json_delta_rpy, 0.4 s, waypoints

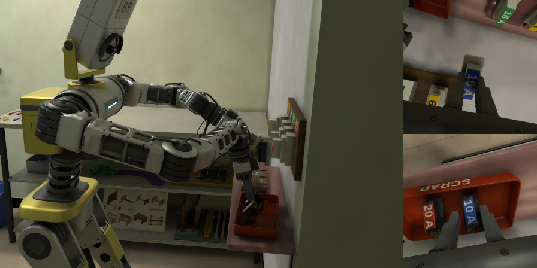R 520 35 63, 28 0 -96, 0 100 0, 33. L 512 191 193, 84 1 -54, -2 100 -1, 17. Camera 483 -1155 576, -9 96 -27, 99 10 2

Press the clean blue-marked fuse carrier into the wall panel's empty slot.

{"right": {"position": {"x": -16.5, "y": -52.3, "z": 38.2}, "rotation": {"roll": 0.2, "pitch": -3.0, "yaw": 0.0}}, "left": {"position": {"x": -2.3, "y": -41.6, "z": 21.7}, "rotation": {"roll": 0.4, "pitch": -13.5, "yaw": -0.9}, "grip": 0.00}}
